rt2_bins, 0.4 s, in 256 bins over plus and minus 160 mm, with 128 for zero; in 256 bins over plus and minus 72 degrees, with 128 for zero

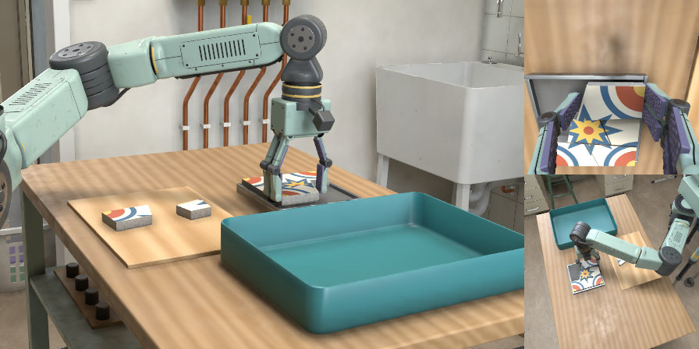R 764 42 44, -1 0 -100, -100 5 1, 79. Base. Camera 89 -1000 409, 48 83 -27, 87 -50 3

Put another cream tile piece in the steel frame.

0 127 128 122 128 128 128 108 128 128 128
